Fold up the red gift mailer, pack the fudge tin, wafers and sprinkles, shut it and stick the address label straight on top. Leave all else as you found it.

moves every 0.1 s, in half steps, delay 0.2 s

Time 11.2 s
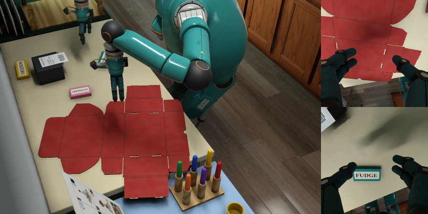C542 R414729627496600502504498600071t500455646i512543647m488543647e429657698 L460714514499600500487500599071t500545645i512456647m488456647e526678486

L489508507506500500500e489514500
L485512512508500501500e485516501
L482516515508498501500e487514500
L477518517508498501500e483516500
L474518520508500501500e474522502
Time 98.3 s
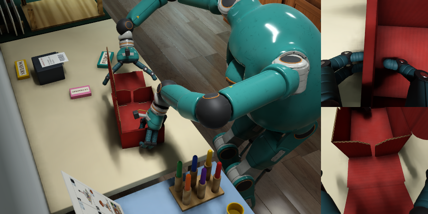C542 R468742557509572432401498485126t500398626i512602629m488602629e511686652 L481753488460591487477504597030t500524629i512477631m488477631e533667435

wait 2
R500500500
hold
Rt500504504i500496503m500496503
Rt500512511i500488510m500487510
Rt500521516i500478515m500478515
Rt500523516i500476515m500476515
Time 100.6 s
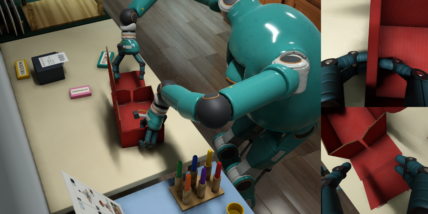C542 R466738564499584445406518529088t500444646i512549647m488550647e512675654 L481753488460591487477504597013t500517630i512487631m488487631e533667435

R498492512512530483500t500509495i500490490m500489489e496480494 Lt500494496i500505497m500505497
R497492514512530483500t500509492i500497496m500497494 Lt500488491i500510493m500509493
R495494513512532485500t500510489i500497499m500497499 Lt500482487i500514491m500512491
R497494514512532485500t500512488m500498500 Lt500484489
R498492512512530483500t500510494i500498499m500498499 L500500500t500483489i500514492m500513492
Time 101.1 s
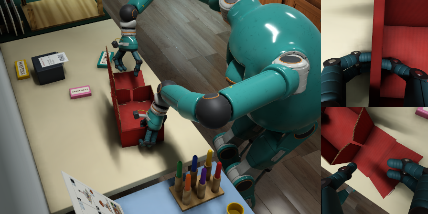C542 R466736569498590456425527560055t500458642i512529631m488530631e512671653 L481753488460591487477504597005t500514629i512492630m488492630e532667435

R498492512512530483500t500506501i500493497m500493497 Lm500514492
R497494514512532485500t500496502i500499500m500499500
R495494513512532485500t500499497i500501501m500501501
R495496513512530485500t500501496
R496506518512530485500
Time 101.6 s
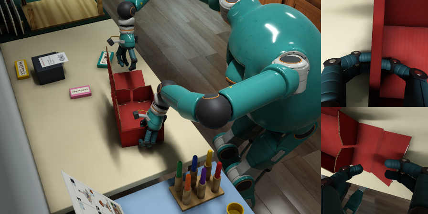C542 R465735573500594467451528583039t500469634i512525629m488525629e510669651 L481753488460591487477504597004t500513629i512492630m488492630e533667435

R497524522512530485500t500504499i500496499m500496499
R493556525506520489500t500501500i500501500m500501500
R493582525502508494500i500501500m500501500e496528499
R497580516e495526496
R500562500497500501500
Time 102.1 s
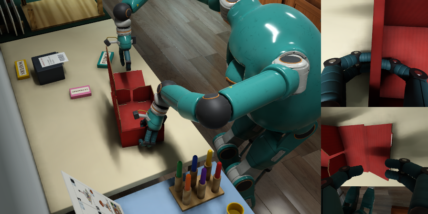C542 R464738577504597476477524594038t500471630i512526630m488526630e508670649 L481753488460591487477504597004t500513629i512492630m488492630e533667435

R503542486
R504524476t500501499
R504500476t500503498i500498499m500498499
R505482480t500502500i500498500m500498500
R504482489t500503499i500497499m500497499
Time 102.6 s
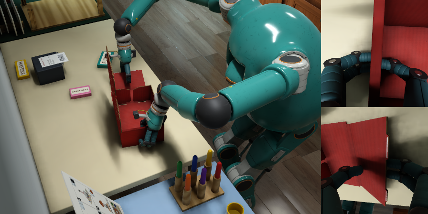C542 R464755577505597475480526594040t500471630i512528630m488528631e506676647 L481753488460591487477504597004t500513629i512492630m488492630e533667435

Rt500506498i500495498m500495498
Rt500508497i500493498m500493498
Rt500498501i500501501m500501501
hold
hold
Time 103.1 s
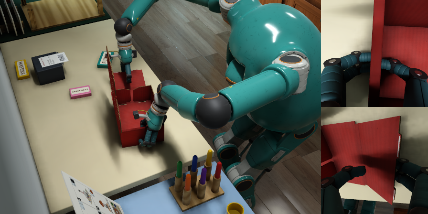C542 R464753575505597475479525595031t500476628i512524629m488524629e506675646 L481753488460591487477504597004t500513629i512492630m488492630e533667435

hold
L499498502
hold
L500498500
hold
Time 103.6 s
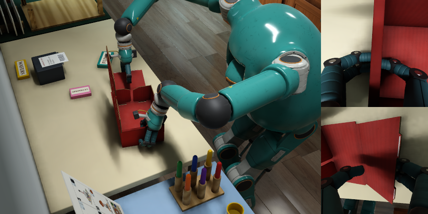C542 R464753575505597475479525595035t500473629i512525630m488526630e506675646 L481753488460591487477504597004t500513629i512492630m488492630e532667435

hold
R501480490
R505460479499500502500
R508448471498500506500
R509444467499500510500
R510440459497500516500
